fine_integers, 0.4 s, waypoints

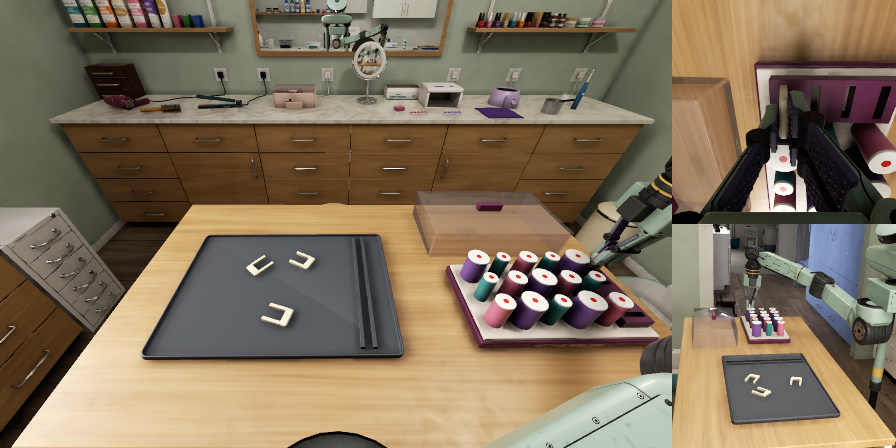R 622 -533 94, 7 6 -100, -100 -1 -7, 7. Base. Camera 242 1 474, 78 1 -63, 1 -100 0
62211,-53292,9405,-21676,21462,-107,706,0,0,0

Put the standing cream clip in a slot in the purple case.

62574,-52954,8073,-22547,21877,17,6,-14,3,-3
